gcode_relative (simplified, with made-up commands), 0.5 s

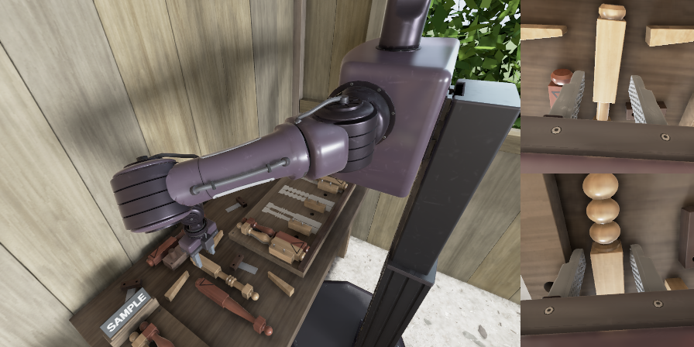R 251 -397 820, 0 0 -100, 0 -100 0, 47. L 427 303 865, 0 0 -100, 0 -100 0, 47. Base. Camera -32 596 1546, 48 -65 -59, -83 -56 -6

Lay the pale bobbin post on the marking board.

T1 G91 G1 X0.7 Y-0.2 Z0.0 A0.1 B0.1 C0.0 S7.3
